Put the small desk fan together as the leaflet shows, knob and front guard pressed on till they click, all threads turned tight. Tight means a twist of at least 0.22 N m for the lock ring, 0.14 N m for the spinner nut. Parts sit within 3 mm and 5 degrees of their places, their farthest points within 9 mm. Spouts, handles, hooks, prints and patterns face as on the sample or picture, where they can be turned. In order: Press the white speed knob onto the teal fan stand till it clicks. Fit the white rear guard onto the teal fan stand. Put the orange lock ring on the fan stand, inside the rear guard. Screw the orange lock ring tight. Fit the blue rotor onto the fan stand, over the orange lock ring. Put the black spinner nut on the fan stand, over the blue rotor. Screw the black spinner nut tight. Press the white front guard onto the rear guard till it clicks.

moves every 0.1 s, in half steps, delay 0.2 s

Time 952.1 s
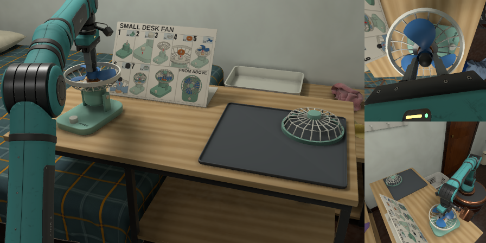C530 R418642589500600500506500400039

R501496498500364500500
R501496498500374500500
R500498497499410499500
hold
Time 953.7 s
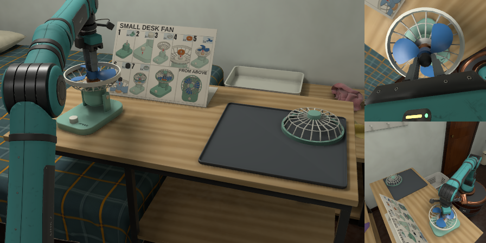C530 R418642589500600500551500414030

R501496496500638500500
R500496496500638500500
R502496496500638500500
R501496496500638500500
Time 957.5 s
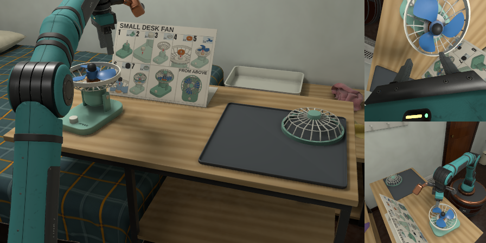C530 R440622583507600504453500589068

R633482459507498486500
R635488460508496486500
R636492460508496486500
R635496462509496484500
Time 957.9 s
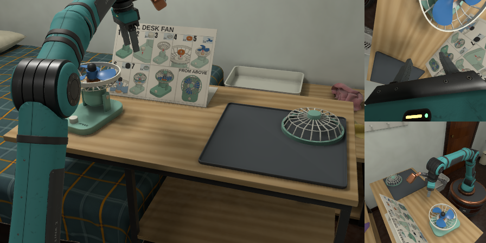C530 R463619576515598508452500588068

R633500463510498485500
R633502463509498484500
R634506464509498484500
R634508464508496486500
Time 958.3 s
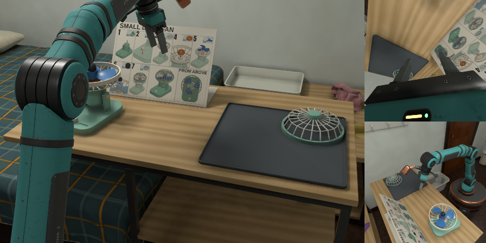C530 R486618570523596514450500587068

R634508462508496486500
R633512464509496486500
R633514466510498485500
R631518466509498483500
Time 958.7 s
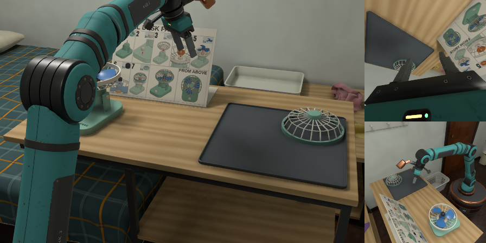C530 R509620564531593519448500585068

R632518466508498485500
R631522467509496485500
R632524469509496485500
R631526470509496486500
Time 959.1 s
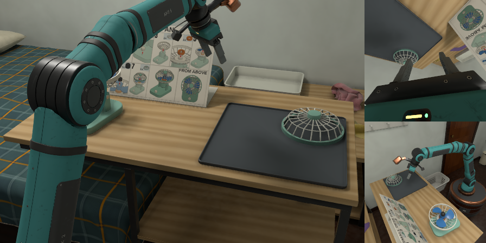C530 R531624559538589524447500585068

R630530472509498486500
R628532474510498486500
R628536475510498486500
R625540476509496485500
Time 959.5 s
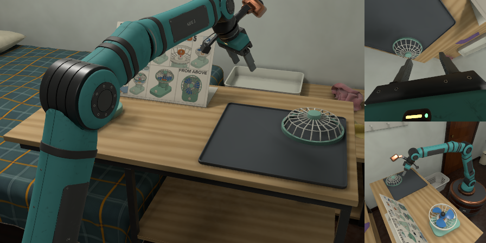C530 R554629554544585530445500584068

R626544478509496485500
R623548483510496485500
R621554486508498486500
R617560489508498489500
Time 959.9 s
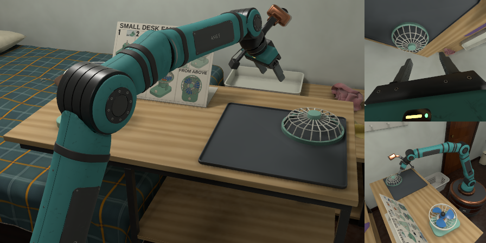C530 R576636550550579535443500582068

R610568494507498492500
R598574502
R580576507502500495500
R556562510
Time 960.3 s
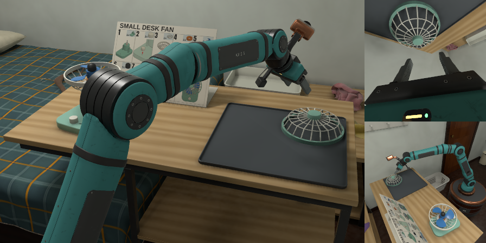C530 R596648549554574539442499581068

R531546509
R514522506
hold
hold
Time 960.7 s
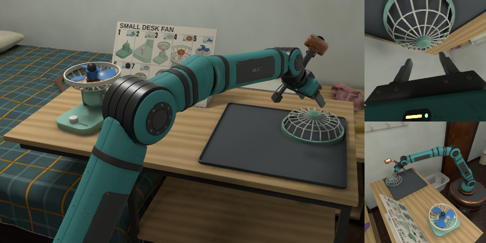C530 R606659551555573539442500581068

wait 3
R496496500
R494496501
hold
hold
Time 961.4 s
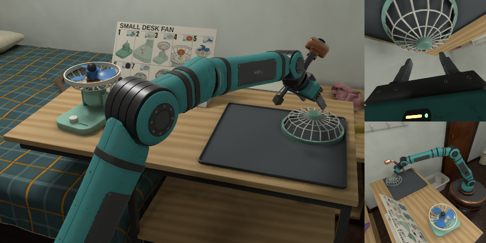C530 R607659551556573539442500581068

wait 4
R504506503
R508518507
R517538512
R521550516
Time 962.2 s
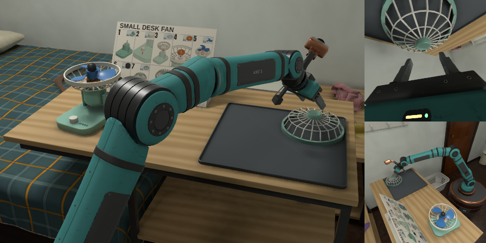C530 R607660552556573539442500581068

R520550513
R511538508
R504520503
hold
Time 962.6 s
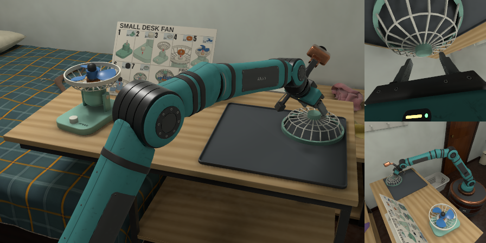C530 R610668554555573539442500581068

hold
hold
R497496499500500500460
R497496499500500500460
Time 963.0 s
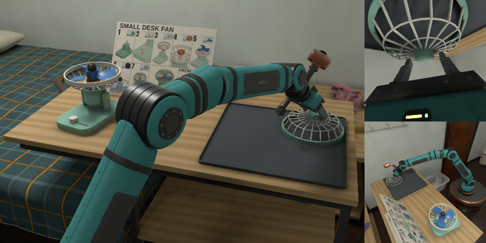C530 R611671554556573539442500581068

R497496499500500500460
R497496499500500500490
R497496499500500500490
R497496499500500500490
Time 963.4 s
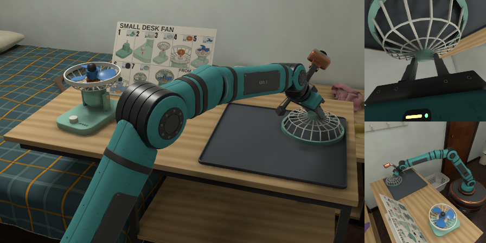C530 R611671554555573539442500581041

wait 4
R497484499
R496468500
R489436501
R477410502502498499500
R456392506502494499500
R436386511502490499500
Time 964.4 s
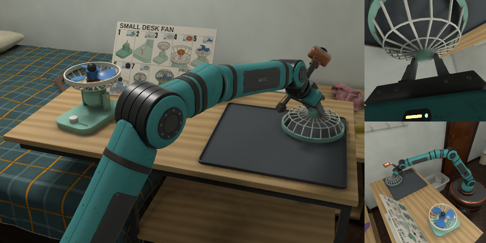C530 R610665555555573539442500581041

R417390517500486500500
R403400519500484500500
R396410521500484500500
R388418521500484500500
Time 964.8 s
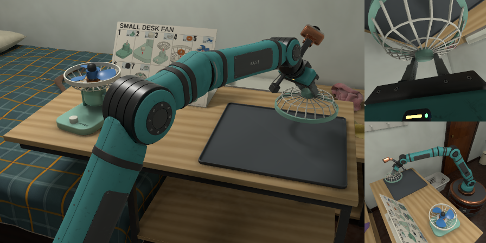C530 R599646557553573543437500578041

R382424522500484500500
R379432523500484500500
R375436523500482500500
R373440523500482500500
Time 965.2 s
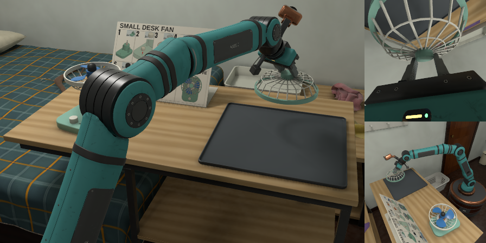C530 R580633561549573548430500572041

R371446522501482502500
R372448522500484502500
R370452523500484500500
R368456524500484500500
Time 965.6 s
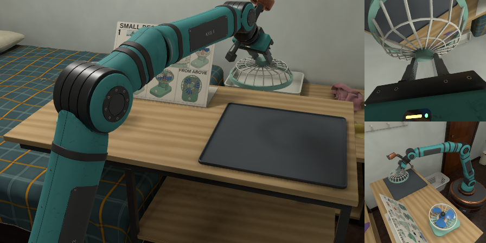C530 R559623565544573552423500564041

R368460523500484500500
R368462522500484502500
R368464523500482502500
R366466524502482500500
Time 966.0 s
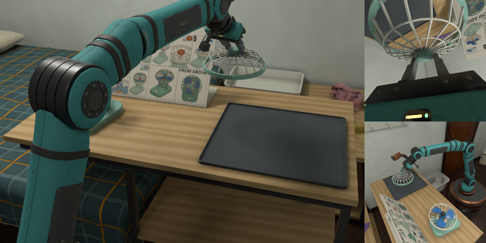C530 R537616569539573556418501557041

R365470525502482500500
R365472523500484500500
R366476523500484502500
R366478522500484502500
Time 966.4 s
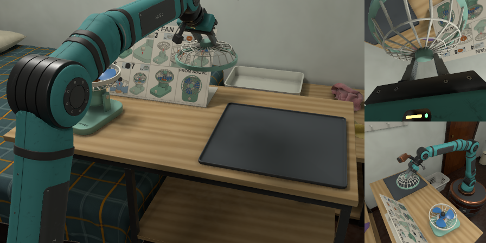C530 R514611574533573560412500548041

R365480522500482502500
R365482522500482500500
R364486523500482500500
R365488523502484500500
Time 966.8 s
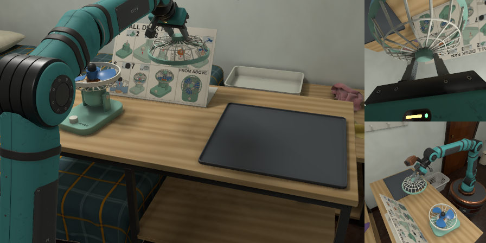C530 R490608578527573563408500539041

R364490522502484502500
R363494523502482502500
R363500524500482500500
R364506523500482500500
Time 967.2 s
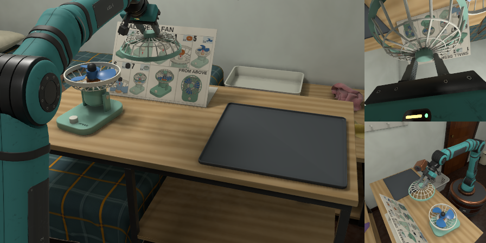C530 R467606582521573565405500530041

R365512521500484500500
R368518521499486502500
R371528521499488502500
R378542521499490502500
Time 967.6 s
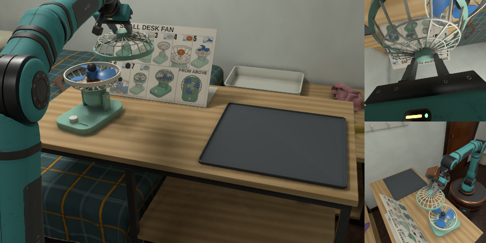C530 R443608587514573567402501520041

R394558516
R416568511502496501500
R447562507
R473548503
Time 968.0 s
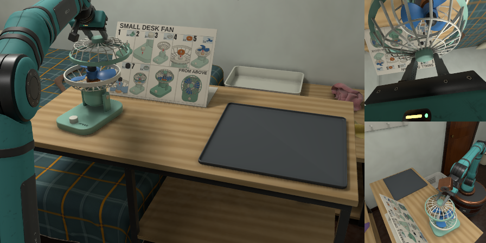C530 R423616591511573567401500515041

R490526498
hold
hold
R501498496
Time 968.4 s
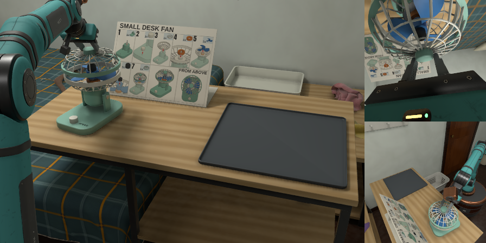C530 R418625592510573568401500515041

hold
hold
hold
hold
hold
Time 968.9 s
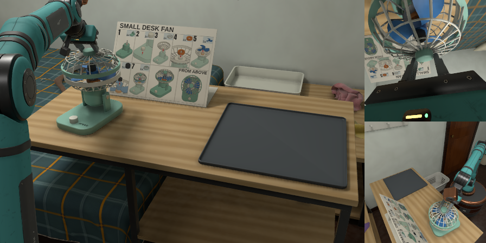C530 R418625591510573568401500515041

R503496497
hold
R504496495
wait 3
R501496498
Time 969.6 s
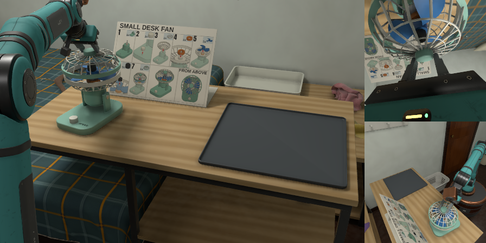C530 R418625591510573568401500515041

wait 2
R501502498
R501510498
R501516498
R501516498
R500512496
R500510496
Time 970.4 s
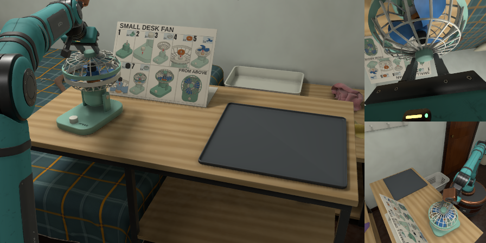C530 R419627591510573568401500515041

R500508496
R501508498
hold
hold
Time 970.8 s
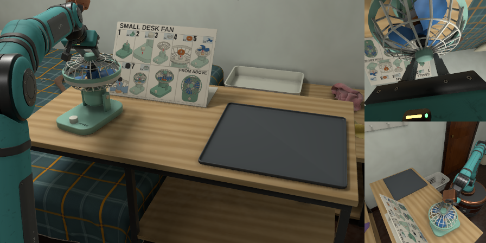C530 R418630591510573568401500515041

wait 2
R501502498
R502504501
R502508501
R501512503
R500516504497500501500
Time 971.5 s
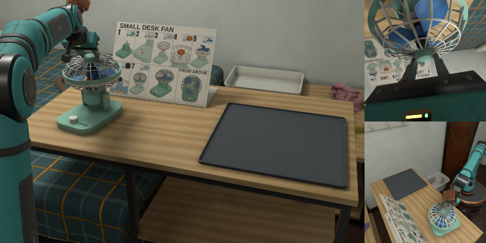C530 R418630591510573568401500515041

R502520505
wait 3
R502524505
R502526507
R502530507
R501532509
hold
hold
R503530510
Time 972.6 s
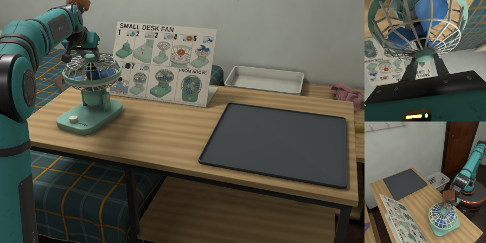C530 R418630591510573568401500515041

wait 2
R502524507
R502518505
R501510503
R502504501
R501496498
R501492498500500500500
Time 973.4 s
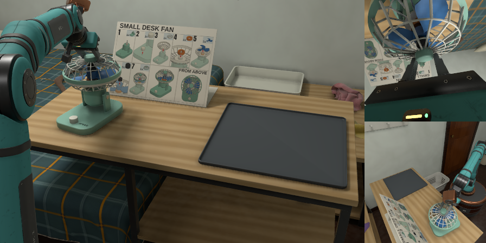C530 R418631591510573567401500515041

R501490496
hold
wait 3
R501490498502500501523
hold
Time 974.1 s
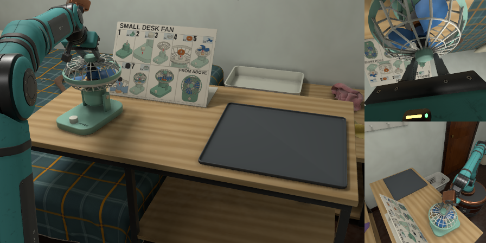C530 R418631591510574567401500515041

hold
hold
hold
hold
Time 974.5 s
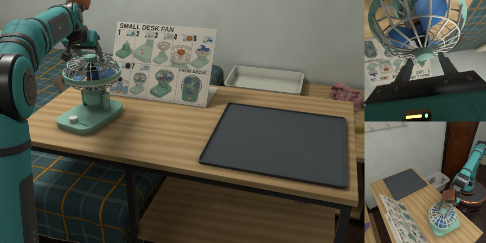C530 R418630591510573567401500515064

hold
R500488489500500500505
R499478480500500500523
R495456462
R494438447500500500517
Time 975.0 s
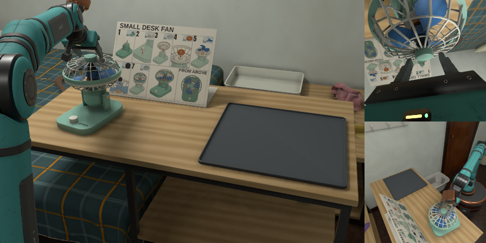C530 R418629591510573567401500515080

R492424435
R492422435500500500506
R493438449
R497456463
